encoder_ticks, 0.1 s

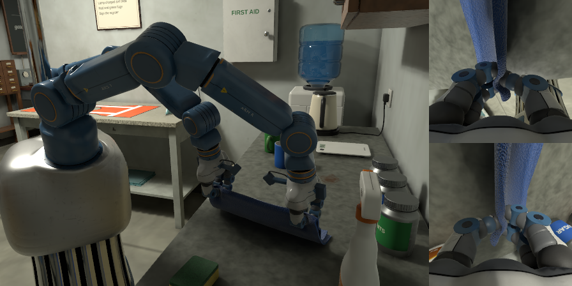R joints 53 50 17 67 -17 46 -64, 488 -553 91, 25 12 -96, 86 44 27, 0, tips 0 -9 111, 15 11 114, -17 9 114. L joints -61 88 -5 50 -24 61 101, 376 -333 92, 25 12 -96, -85 -44 -28, 0, tips 0 10 110, 16 -9 113, -16 -9 113. Torso joints 218. Camera 32 -1058 470, 40 87 -29, 90 -43 -3
2657,2614,2241,2813,1858,2570,1316,0,0,-9,111,15,11,114,-17,9,114,1350,3054,1988,2616,1776,2739,3192,0,0,10,110,16,-9,113,-16,-9,113,218

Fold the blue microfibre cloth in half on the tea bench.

2711,2630,2264,2832,1874,2536,1264,0,0,2,101,15,-1,106,-15,-2,106,1319,3096,1980,2596,1775,2734,3227,0,0,-2,101,15,2,105,-15,1,107,218
